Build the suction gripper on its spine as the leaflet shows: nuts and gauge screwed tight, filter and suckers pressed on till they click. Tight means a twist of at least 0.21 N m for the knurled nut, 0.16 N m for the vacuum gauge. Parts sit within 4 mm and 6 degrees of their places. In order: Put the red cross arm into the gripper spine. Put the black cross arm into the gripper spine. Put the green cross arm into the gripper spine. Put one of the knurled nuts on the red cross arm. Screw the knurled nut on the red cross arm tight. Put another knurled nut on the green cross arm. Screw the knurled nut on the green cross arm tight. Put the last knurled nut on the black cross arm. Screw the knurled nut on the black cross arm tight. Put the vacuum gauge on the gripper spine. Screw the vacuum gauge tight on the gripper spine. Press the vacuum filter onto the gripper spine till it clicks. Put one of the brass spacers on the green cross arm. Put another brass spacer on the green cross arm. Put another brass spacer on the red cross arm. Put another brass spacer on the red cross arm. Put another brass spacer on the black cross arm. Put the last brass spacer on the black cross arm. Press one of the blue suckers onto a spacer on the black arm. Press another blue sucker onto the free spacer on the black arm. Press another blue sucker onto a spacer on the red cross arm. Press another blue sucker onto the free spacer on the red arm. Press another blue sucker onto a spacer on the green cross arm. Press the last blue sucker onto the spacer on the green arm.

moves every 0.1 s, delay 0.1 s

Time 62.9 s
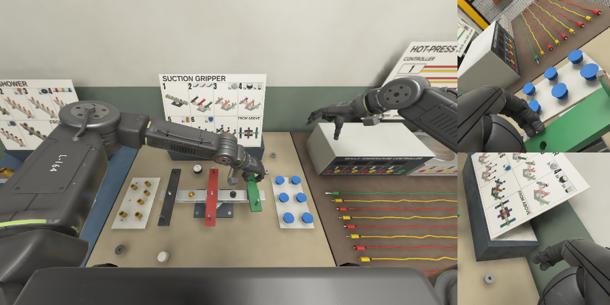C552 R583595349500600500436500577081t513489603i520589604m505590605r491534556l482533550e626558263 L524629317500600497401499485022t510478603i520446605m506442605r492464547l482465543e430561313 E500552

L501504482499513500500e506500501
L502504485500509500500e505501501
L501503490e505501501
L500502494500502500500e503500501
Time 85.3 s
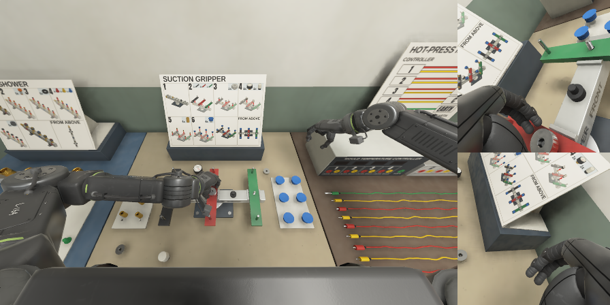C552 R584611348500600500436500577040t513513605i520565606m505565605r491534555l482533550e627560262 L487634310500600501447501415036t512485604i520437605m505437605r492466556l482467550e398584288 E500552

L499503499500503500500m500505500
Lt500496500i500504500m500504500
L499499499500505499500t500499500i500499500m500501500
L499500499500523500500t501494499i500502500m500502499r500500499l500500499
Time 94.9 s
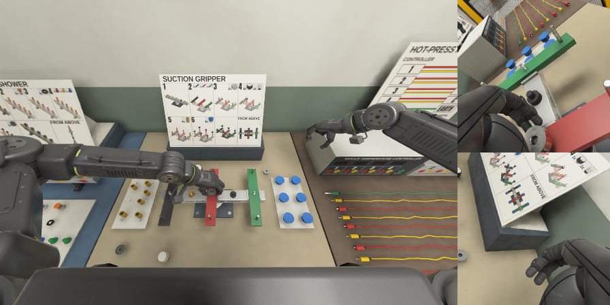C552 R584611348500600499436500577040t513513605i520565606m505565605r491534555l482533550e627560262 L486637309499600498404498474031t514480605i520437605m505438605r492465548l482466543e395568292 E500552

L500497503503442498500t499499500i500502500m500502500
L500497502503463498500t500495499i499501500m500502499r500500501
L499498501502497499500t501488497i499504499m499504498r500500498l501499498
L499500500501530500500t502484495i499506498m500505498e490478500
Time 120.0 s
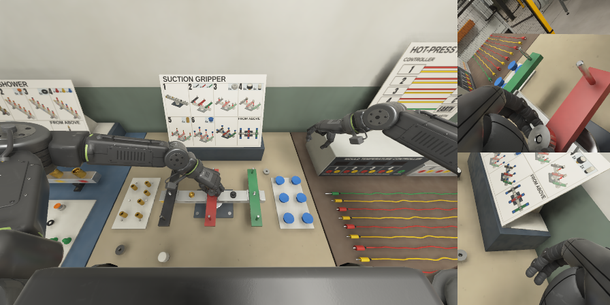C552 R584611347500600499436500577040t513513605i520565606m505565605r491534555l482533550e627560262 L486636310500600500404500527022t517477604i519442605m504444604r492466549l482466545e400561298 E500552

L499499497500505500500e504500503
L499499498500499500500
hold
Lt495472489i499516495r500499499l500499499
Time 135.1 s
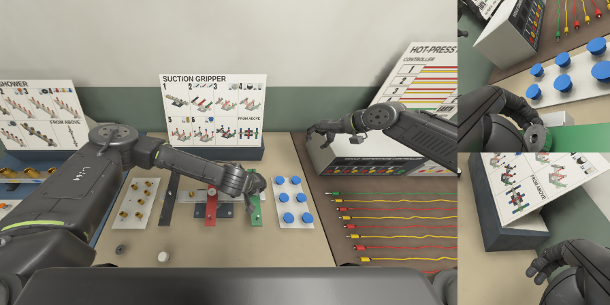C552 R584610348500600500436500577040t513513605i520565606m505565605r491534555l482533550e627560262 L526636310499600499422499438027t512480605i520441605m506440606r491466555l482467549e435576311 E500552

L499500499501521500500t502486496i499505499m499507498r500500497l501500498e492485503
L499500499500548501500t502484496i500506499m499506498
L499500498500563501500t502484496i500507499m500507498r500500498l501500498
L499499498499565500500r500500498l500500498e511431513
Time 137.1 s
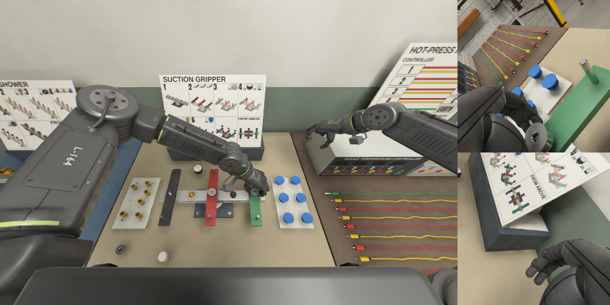C552 R584611348500600499436500577040t513513605i520565606m505565605r491534555l482533550e627560262 L525637310498600501401498515030t514481604i521438605m505439604r492466549l482466544e440554315 E500552

L499499500501440499500t498497501i499502501m501502501r500500506l500501506e480568488
L499497503502432498500i499503501m501504501
L500497502502436498500t499497500i500504500m500499500e513552489
L500497501502455498500t500497499i500501500m500502499
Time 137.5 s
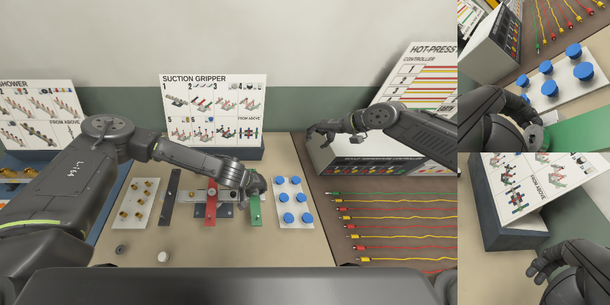C552 R584610348500600500436500577040t513513605i520565606m505565605r491534555l482533550e627559262 L526636309498600499411498455028t513480605i520439606m506439606r492467554l482467549e434572312 E500552

L500499500502484499500t500499499i500504499m500504499
L499500500501519500500t501496499i500502500m500502500
L498501499500546501500t502490498i499504499m500503499r500500499l501500499e486466507
L498500499500562501500t502485497i499505499m500504499r500500497l501500498
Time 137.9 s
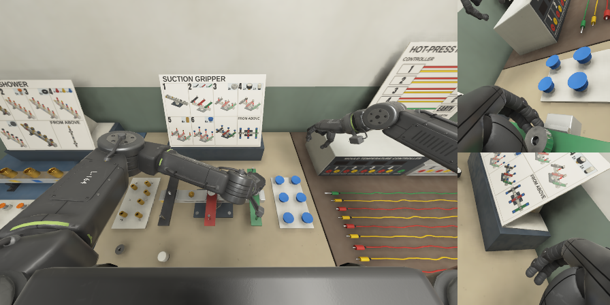C552 R584611348500600500436500577040t513513605i520565606m505565605r491534555l482533550e627559262 L526636310500600500428500431026t512480605i520442605m505442605r492466555l482467550e435578310 E500552

L498499499500564500500t501484496i499507498m500506498
L499498500499557499500t500487496l501500498
L500498502500547499500t500489497r500500498l500500498e521459507
L501497503500540499500t502490497i499506499m500506498r500500498e507500501
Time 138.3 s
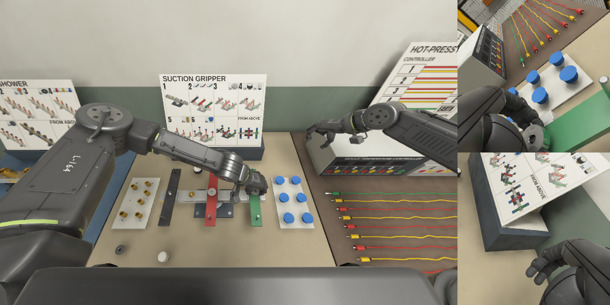C552 R584610348500600499436500577040t513513605i520565606m505565605r491534555l482533550e627559262 L525636309498600500400498494023t511477604i520442605m505440605r492466553l483467548e436560314 E500552

L500498501500545499500i499505499m500506498r500500498l500500498
L499498500499555499500t498489497m500504499r500500498
L499499499498564499500r500500498l500499498
L500498499498567499500t497491498m500504499l500500499e540525499
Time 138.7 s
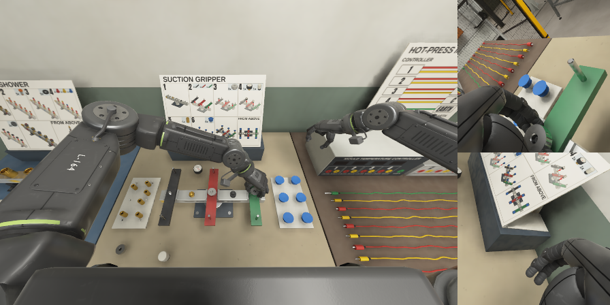C552 R584611348500600500436500577040t513513605i520565606m505565605r491534555l482533550e627560263 L525637310498600501410498544023t515477604i520442605m505442605r492467550l482467546e438564314 E500552

L500498498499538499500t499496499i500503499m500502499
L500498498500495499500t501500500i500500501m500501500r500500501l500500501e500493502
L499498499500457500500t501501500i500499500m500499500l500500501
L498498499500439500500t500501500i500498500m500498500
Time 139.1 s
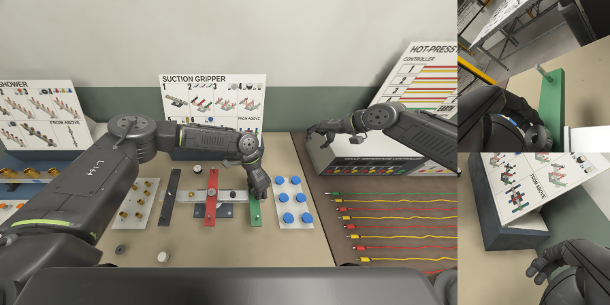C552 R584611348499600499436500577040t513513605i520565606m505565605r491534555l482533550e626559262 L525636310500600501441500581025t515479604i520442605m505442605r492467549l482467545e445569314 E500552

L498498499500439499500t500501500i500498500m500497500e487453503
L499498498500448499500i500498500m500498500e501451503
Re499502502 L499498496499456498500t500501500m500499500e498475501
L499499495498458499500e481523495
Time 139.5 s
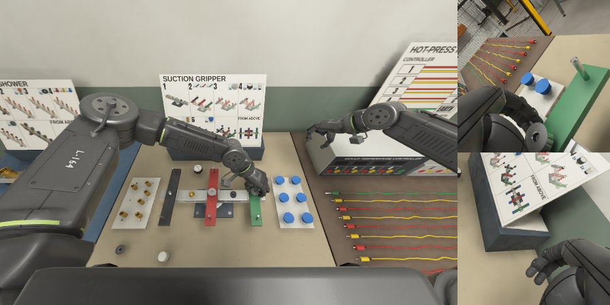C552 R584611348500600500436500577040t513513605i520565606m505565605r491534555l482533550e627559262 L526637310498600502404498526029t514480604i520439606m505439605r492467550l482467546e440556315 E500552

L499500496499450499500t499502500r500500502l500500501e473553492
L499498500501440499500t498498500i499505500m500503500r500500505l500501504e480567488
L500497503502432498500t499497500i499502500m500501500
L500497502503436498500t500491498i499504499m500504499r500499502l501500502e512552489
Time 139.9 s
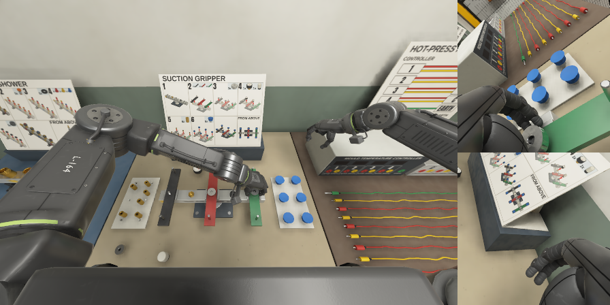C552 R584610348500600499436500577040t513513605i520565606m505565605r491534555l482533550e627560262 L525636309498600499404497473030t514481604i520439606m505438605r492467552l482467547e433566313 E500552

L500498501502455498500t501487496i499506498m500506498r500500498l501499498
L500499500502484499500t501485496i499507498m500506498
L499499500501519500500t502485496i499508498m500506498r500500498
L499499500500546501500t503484496m500505499r500500498l500500498e487467507
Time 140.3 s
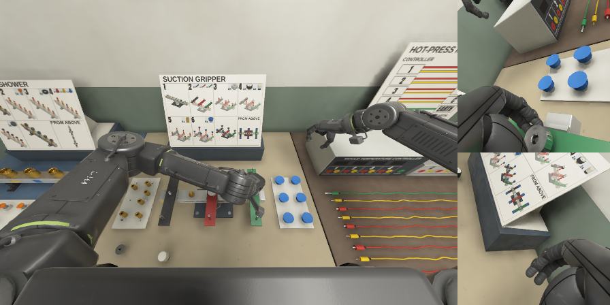C552 R584611348500600500436500577040t513513605i520565606m505565605r491534555l482533550e627560262 L525636310500600500433500426024t512478604i520442605m505442604r492467553l483467547e436580310 E500552

L499500499500562501500i500506499r500500498e493445512
L499499499500565500500r500500498l500500498
Re500501500 L499498499500557499500t501486496r500500498l500500498e523432511
L500498502500547499500e518465506
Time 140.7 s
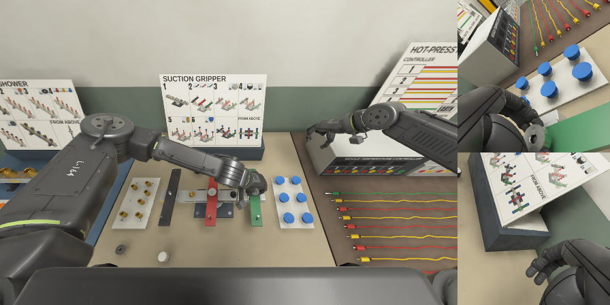C552 R584611348500600499436500577040t513513605i520565606m505565605r491534555l482533550e627560262 L526637309498600500403498477023t512477604i520442605m505441605r492467551l482467546e434565313 E500552

L501498502500542499500t503488497r500499498l500499498e507504501
L500499501500547500500
L500499499499557499500t500489497i499505499m500504499
L499499499498565499500t498489497m500503499r499499499l500499499
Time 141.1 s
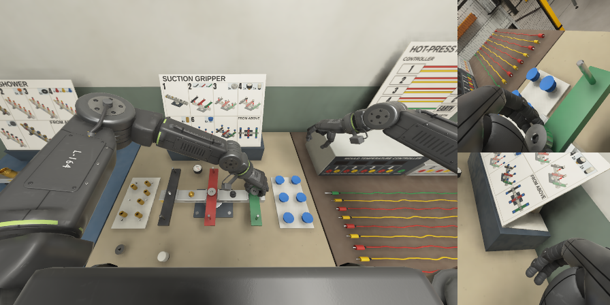C552 R584610348500600500436500577040t513513605i520565606m505565605r491534555l482533550e627560262 L525636310498600502405498530023t515477604i520442605m505442605r492466548l482466543e438559315 E500552

L500498498498567499500t498491498e540527498
L500498497498552499500e540510500
L500498497499530500500t498492498i499505499r500499499
Lm501503499
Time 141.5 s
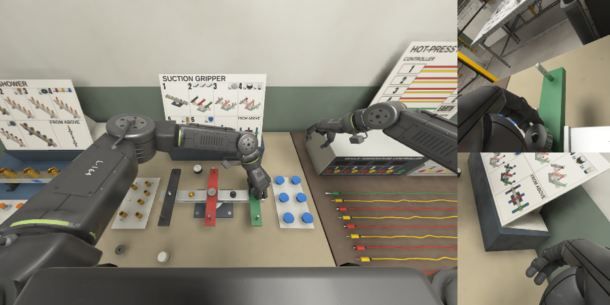C552 R584610348500600500436500577040t513513605i520565606m505565605r491534555l482533550e627560262 L526636310500600501448500585023t514477604i520441605m505442605r491465547l482465542e447570314 E500552

Li499503499m501502499
Lt498492498m500501500r500499500
hold
L499499498500492500500t499495499i500502500
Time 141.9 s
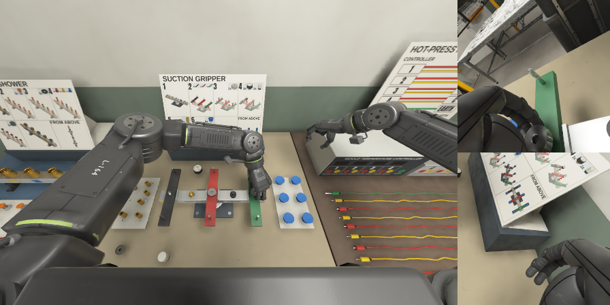C552 R584610347500600500436500577040t513513605i520565606m505565605r491534555l482533550e627560262 L526636310500600501457500590024t514478604i520442605m505442605r492464547l482465542e450569314 E500552

L499499499500472500500t500499500i500501500m500501500r500501500
L499499499500451500500t500501500i500499500m501499500e465490500
L498499499500438500500t501501500i500498500m500498500e464476501
L498499499500436499500t501502500i500498500m500497500
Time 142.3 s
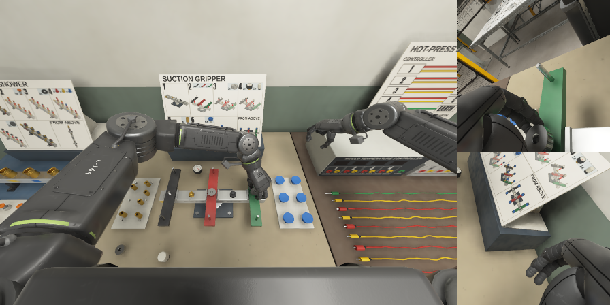C552 R584611347500600500436500577040t513513605i520565606m505565605r491534555l482533550e627560262 L526636310500600501436499576026t513480605i520441605m505442605r492465547l482465542e444568314 E500552

L498498499500444499500i500498500m500497500
L498498497499453498500i500498500m500499500e497467502
Re499499503 L499498495498459498500i500499500e489500498
L499499495499454499500t500502500r500501502l500500502e475542493
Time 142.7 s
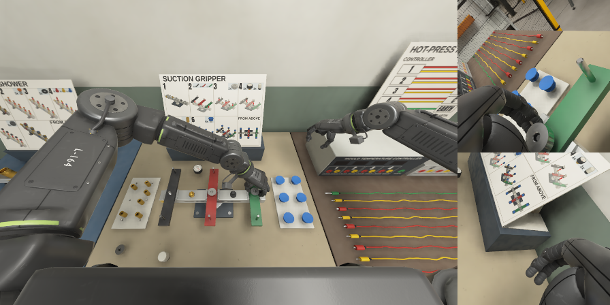C552 R584610348500600500436500577040t513513605i520565606m505565605r491534555l482533550e627560262 L525636310498600502402498520030t514481605i520438605m505438605r492465547l482465542e440554315 E500552

L499499498500443499500t499498500i500502500m500501500r500501509l500502508e478563489
L499499502502434499500i499501500m500500501r500501508
L500498503502431498500t500493499i499503500m500503500r500500505l501501504e510558488
L500497502502447498500t500488497i499505499m500506498r500500499l501500499
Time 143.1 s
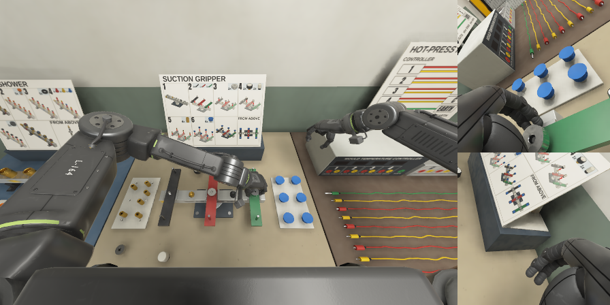C552 R584611348500600499436500577040t513513605i520565606m505565605r491534555l482533550e627560262 L525636309498600499407498462029t513480605i520439605m505438605r492466554l482467549e433570312 E500552

Lt501485495i499507498m500508497
L500499500501506500500m500506498r500500498l500500498
L500500499501536501500t503483496i500506499m500506499r500500498l500500498e488476505
L499500499500557501500r500500498
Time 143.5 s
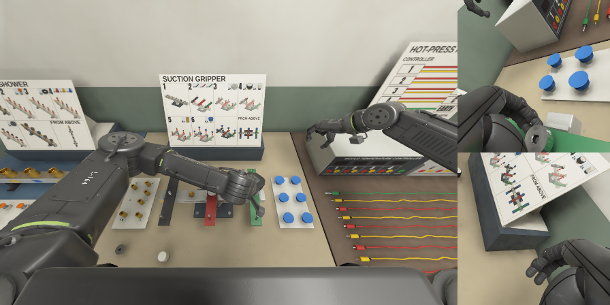C552 R584611348500600500436500577040t513513605i520565606m505565605r491534555l482533550e627560262 L525636310500600500431500427024t511478604i519442605m505442604r492466553l482467548e436579310 E500552

L499499498500566500500i500506499r500500498l500500498e502437513
L499499498499561499500t503486496r500500498
Re500501501 L500498501500552499500t503489497i499506499m500505498r500500498l500499498e522446509
L501498502500543499500t504491497i499504499m500505498r500500498e511486503
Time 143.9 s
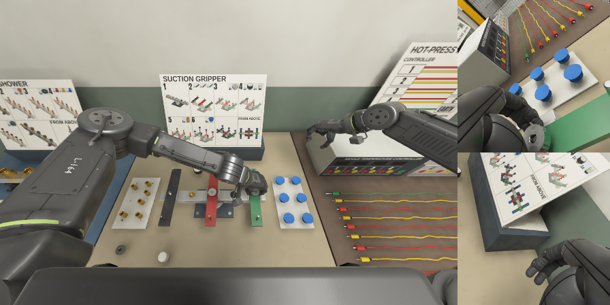C552 R584611347500600499436500577040t513513605i520565606m505565605r491534555l482533550e627560262 L526637309498600500401498488023t511476604i520442605m505441605r492466551l482467545e435562313 E500552

L501498501501544499500t503491498r500499498l500499498e501527498
L500498499500553499500t500490497m500503499
L499499499498562499500t498487496i499505499m500503499l500499499
L499498498498568500500t497487496r499499499e536530498
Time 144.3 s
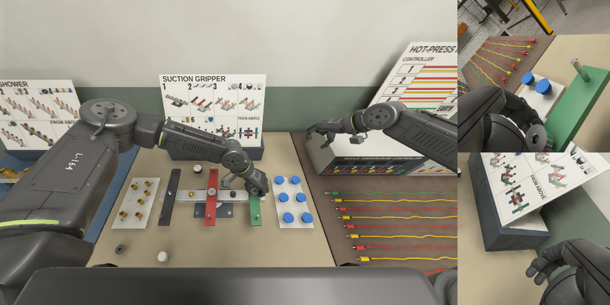C552 R584610348500600500436500577040t513513605i520565606m505565605r491534555l482533550e627559262 L525636310498600502408498539023t516478604i520441605m505442604r492465548l482466543e438563314 E500552

L500498498498549499500t498494498i500504499m500503499e533513500
L500498497499508499500t501500500i500501500m500501500r500501500l500501500e507497501
L499498498500468500500t501501500i500499500m500499500r501501501
L498498498500443500500t500501500i500498500m500498500e472472502
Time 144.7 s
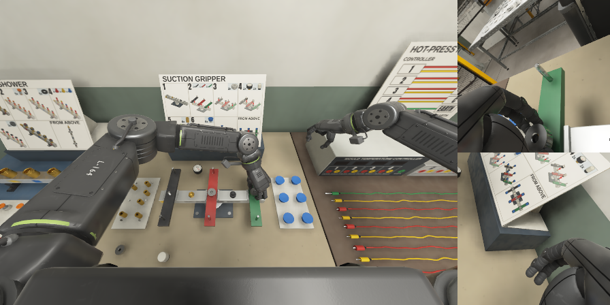C552 R584611347500600499436500577040t513513605i520565606m505565605r491534555l482533550e626559262 L525636310500600500443500582024t516478604i520441605m504442604r491465548l482465543e446570313 E500552

L498499499500438500500t500501500i500497500m500497500
L499499499500444499500i500498500e494451503
Re499502502 L499498497499452498500t500502500i500499500l500500501e496470501
Re499503502 L499498495499457498500t500502500m500501500r500500501e484509497
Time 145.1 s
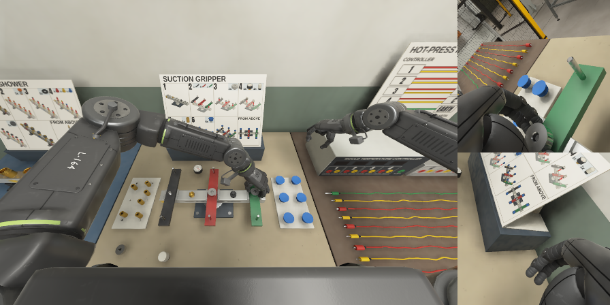C552 R584610348500600500436500577040t513513605i520565606m505565605r491534555l482533550e627559262 L526637310498600501405498531029t516480604i520438605m504439605r492466548l482466543e440557315 E500552

L499499495499451498500t499502500i500501500m501500500r499500503l500500502e474547492
L499499499500441499500t497498500i500502500m501501500r499500507l501501506
L499498502502433498500t497497500i500504500
L500497503502434498500t498499500i500502500m500499500r500500504e511555488
